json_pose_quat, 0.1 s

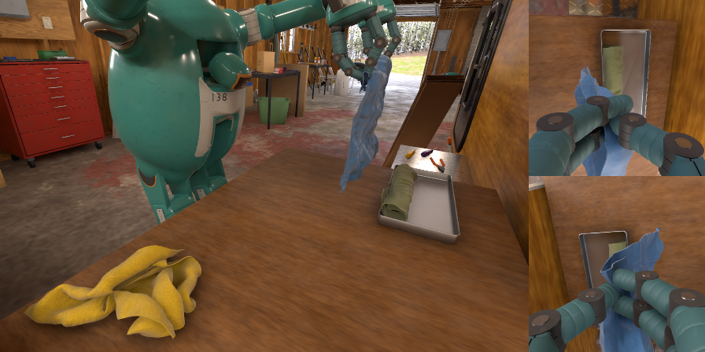R 512 -54 1103, 37 0 -93, -93 0 -37, 0, tips 0 -6 145, 12 4 146, -12 2 146. L 501 198 1119, 38 -1 -92, 92 -1 38, 0, tips 0 -2 143, 12 4 143, -12 -3 146. Base. Camera 653 -637 1138, -47 78 -41, 85 53 3
{"right": {"position": [0.512, -0.054, 1.103], "rotation": [0.130, -0.693, 0.696, -0.133], "gripper": 0.000, "thumb": [0.000, -0.006, 0.145], "index": [0.012, 0.004, 0.146], "middle": [-0.012, 0.002, 0.146]}, "left": {"position": [0.501, 0.198, 1.119], "rotation": [0.141, 0.698, 0.690, 0.134], "gripper": 0.000, "thumb": [0.000, -0.002, 0.143], "index": [0.012, 0.004, 0.143], "middle": [-0.012, -0.003, 0.146]}, "base": [0.000, 0.000, 0.000]}

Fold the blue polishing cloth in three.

{"right": {"position": [0.522, -0.056, 1.096], "thumb": [0.000, 0.022, 0.127], "index": [0.012, -0.017, 0.134], "middle": [-0.012, -0.018, 0.134]}, "left": {"position": [0.513, 0.198, 1.112], "rotation": [0.141, 0.698, 0.689, 0.134], "thumb": [0.000, -0.024, 0.127], "index": [0.012, 0.019, 0.134], "middle": [-0.012, 0.019, 0.133]}}
